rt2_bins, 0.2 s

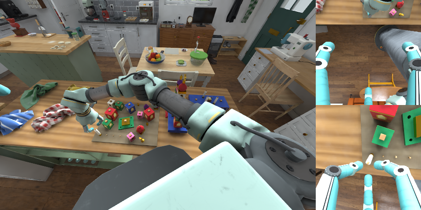R 530 167 133, 16 13 -98, -86 -48 -20, 27, tips 0 -22 146, 19 11 147, -19 11 146. L 371 262 532, 0 0 -100, 0 -100 0, 142, tips 0 82 147, 71 -41 147, -71 -41 147. Base. Head -26 49. Camera 97 -30 670, 58 -29 -76, -44 -90 0

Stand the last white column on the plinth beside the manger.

0 128 134 120 128 130 128 205 128 128 128 128 128 128 128 128 128 128 128 128 128 128 128 0 128 128 128 128 128 128 128 128 128 128 128 128 128 128
